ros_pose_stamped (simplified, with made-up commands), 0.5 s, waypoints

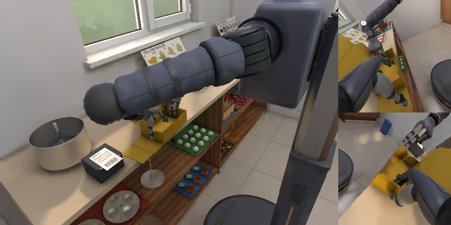R 516 -57 819, -2 5 -100, -16 99 5, 4, tips 15 37 123, 23 57 124, 5 55 124, -10 43 56, -22 42 51. L 434 164 880, -18 -21 -96, -16 97 -18, 96, tips 15 12 123, 24 -105 125, 6 -106 125, -10 -40 66, -22 -39 60. Base. Camera -120 715 1433, 56 -64 -52, -78 -62 -8
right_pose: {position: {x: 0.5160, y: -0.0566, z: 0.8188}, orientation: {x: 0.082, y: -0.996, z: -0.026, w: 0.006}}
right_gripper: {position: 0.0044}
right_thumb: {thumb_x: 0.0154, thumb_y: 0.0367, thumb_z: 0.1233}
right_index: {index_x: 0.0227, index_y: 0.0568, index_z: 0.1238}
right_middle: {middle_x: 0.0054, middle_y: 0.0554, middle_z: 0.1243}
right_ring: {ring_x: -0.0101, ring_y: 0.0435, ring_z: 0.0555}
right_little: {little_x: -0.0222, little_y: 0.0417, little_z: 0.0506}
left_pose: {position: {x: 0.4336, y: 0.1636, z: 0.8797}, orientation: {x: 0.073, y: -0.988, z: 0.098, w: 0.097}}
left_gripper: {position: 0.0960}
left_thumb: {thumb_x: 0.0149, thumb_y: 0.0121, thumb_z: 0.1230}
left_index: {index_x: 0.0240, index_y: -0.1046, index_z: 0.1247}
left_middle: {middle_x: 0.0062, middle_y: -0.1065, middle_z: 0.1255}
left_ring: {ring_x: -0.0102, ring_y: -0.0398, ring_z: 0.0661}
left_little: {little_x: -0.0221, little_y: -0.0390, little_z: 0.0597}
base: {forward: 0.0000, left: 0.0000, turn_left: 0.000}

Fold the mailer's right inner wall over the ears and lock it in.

right_pose: {position: {x: 0.5096, y: -0.0574, z: 0.8146}, orientation: {x: 0.082, y: -0.996, z: -0.024, w: 0.011}}
right_gripper: {position: 0.0000}
right_thumb: {thumb_x: 0.0176, thumb_y: 0.0550, thumb_z: 0.1162}
right_index: {index_x: 0.0219, index_y: 0.0514, index_z: 0.1216}
right_middle: {middle_x: 0.0055, middle_y: 0.0474, middle_z: 0.1206}
right_ring: {ring_x: -0.0102, ring_y: 0.0434, ring_z: 0.0564}
right_little: {little_x: -0.0214, little_y: 0.0409, little_z: 0.0515}
left_pose: {position: {x: 0.4155, y: 0.2200, z: 0.9016}, orientation: {x: 0.122, y: -0.991, z: 0.054, w: 0.003}}
left_thumb: {thumb_x: 0.0148, thumb_y: 0.0125, thumb_z: 0.1225}
left_index: {index_x: 0.0239, index_y: -0.1050, index_z: 0.1244}
left_middle: {middle_x: 0.0066, middle_y: -0.1063, middle_z: 0.1248}
left_ring: {ring_x: -0.0104, ring_y: -0.0398, ring_z: 0.0658}
left_little: {little_x: -0.0217, little_y: -0.0389, little_z: 0.0597}
